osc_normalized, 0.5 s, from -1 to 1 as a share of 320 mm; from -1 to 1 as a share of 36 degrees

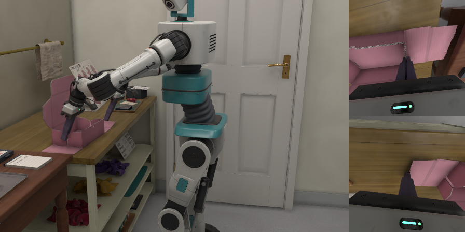R 519 -158 27, 41 11 -90, -1 99 11, 0. L 538 232 45, 38 2 -92, -4 100 1, 2. Base. Camera -331 1634 577, 25 -93 -26, -97 -26 1

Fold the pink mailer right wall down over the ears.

[-0.001, 0.086, 0.112, 0.364, -0.002, -0.004, 1.00, 0.000, 0.000, 0.000, 0.000, 0.000, 0.000, 1.00, 0.000, 0.000, 0.000]
